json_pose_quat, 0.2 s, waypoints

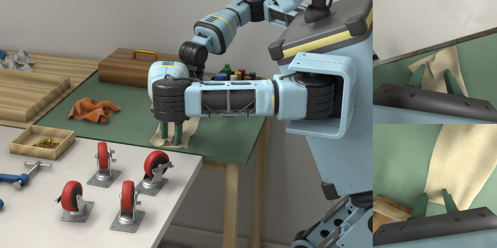R 498 -99 874, 0 1 -100, 76 66 1, 36. L 495 88 874, 1 0 -100, 91 -40 1, 48. Base. Camera -161 1634 1748, 33 -84 -44, -93 -37 1
{"right": {"position": [0.498, -0.099, 0.874], "rotation": [0.003, -0.415, -0.910, -0.004], "gripper": 0.036}, "left": {"position": [0.495, 0.088, 0.874], "rotation": [0.002, 0.838, 0.546, 0.005], "gripper": 0.048}, "base": [0.000, 0.000, 0.000]}

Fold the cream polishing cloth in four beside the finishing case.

{"right": {"position": [0.495, -0.103, 0.872], "rotation": [0.000, -0.415, -0.910, 0.000], "gripper": 0.041}, "left": {"position": [0.492, 0.090, 0.872], "gripper": 0.054}}
